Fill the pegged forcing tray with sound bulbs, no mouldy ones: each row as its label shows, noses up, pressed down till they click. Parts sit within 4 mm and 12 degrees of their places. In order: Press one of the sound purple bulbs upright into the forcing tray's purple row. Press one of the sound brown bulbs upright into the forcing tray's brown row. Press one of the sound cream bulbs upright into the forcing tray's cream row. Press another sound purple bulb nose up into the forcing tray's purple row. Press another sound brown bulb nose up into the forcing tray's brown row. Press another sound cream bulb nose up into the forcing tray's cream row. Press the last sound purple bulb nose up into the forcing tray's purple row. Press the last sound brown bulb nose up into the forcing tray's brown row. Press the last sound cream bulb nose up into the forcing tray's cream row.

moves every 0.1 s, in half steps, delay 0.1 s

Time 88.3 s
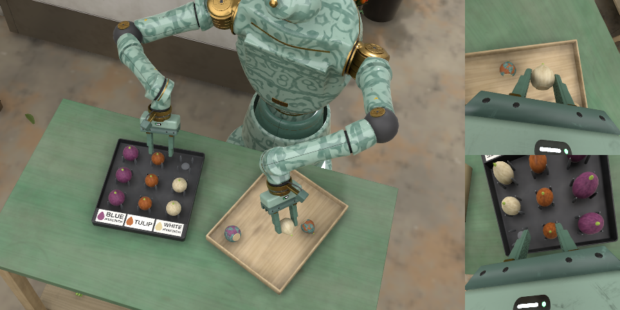C558 R459914506507591460402514516061e429882592 L547908445513586450410489458043e610842486

R544456474519490454500 L452474549490552518500
R547458474519490454500 L453474552489552517500e539496503
R548460472521490452500 L451474553489550517500e534498502
R550462471521490452500 L451476553490550518500e533510498
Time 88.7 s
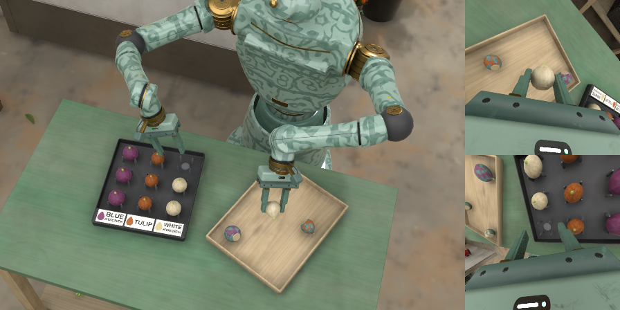C558 R468905501538589474410542513061e432881582 L538903454485581444403477492043e617841487

R550464471519490454500 L450478552490552518500e531514497
R550464471519490454500 L451480553489552520500
R550468471519490454500 L451480553488552518500
R551470469519490454500 L451478553489552517500
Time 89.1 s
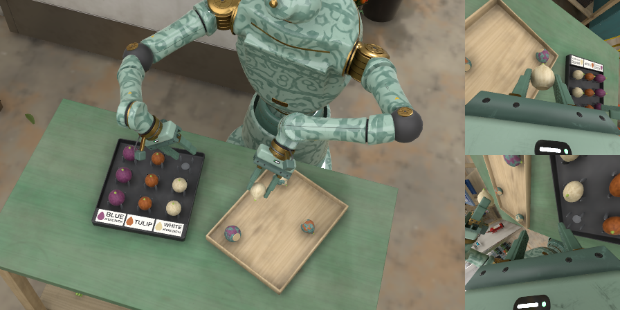C558 R479897495569572492429569515061e440880568 L527898466454573449412466532043e623844486

R552470470519490454500 L451480553490552518500
R553472473521492455500 L453482555490550518500e509526495
R550478476518492458500 L457482550490546518500e505518497
R544482481515494463500 L461484545490542515500
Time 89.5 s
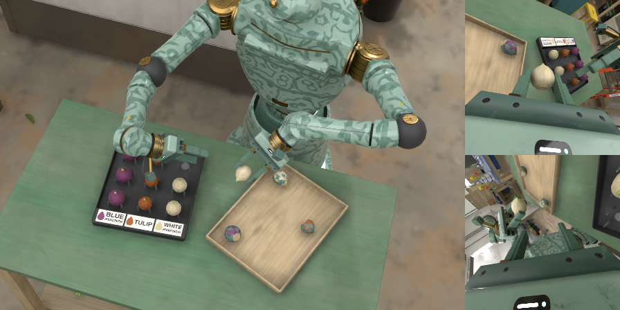C558 R492890487591539510459588525061e455879552 L515893479426560469439460568043e626850485

R537488489511496473500 L469488534493532512500
R527496496508496484500 L477492525497520507500
R514498499505498491500 L489494514499510504500
hold
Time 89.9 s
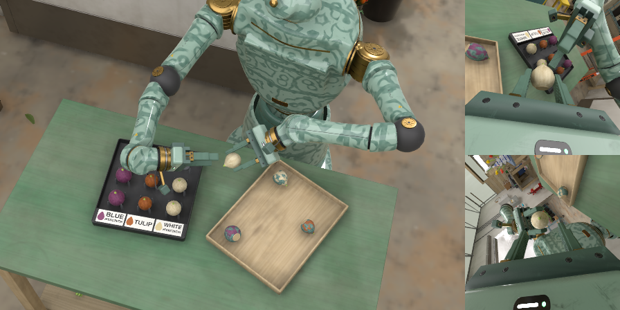C558 R499888485596522516474592530061e461880548 L509891485417553482457460581043e625852485

hold
R500500503
hold
hold
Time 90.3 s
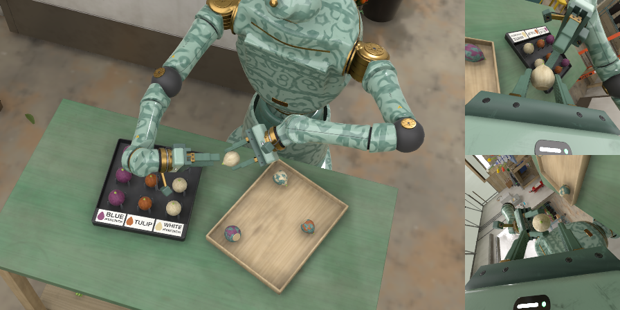C558 R500888485597520516475592531061e462880548 L509890486416552484459459581043e625852485

R509500502
R520504504500502497500
R533506507501504496500
R542506508502504494500
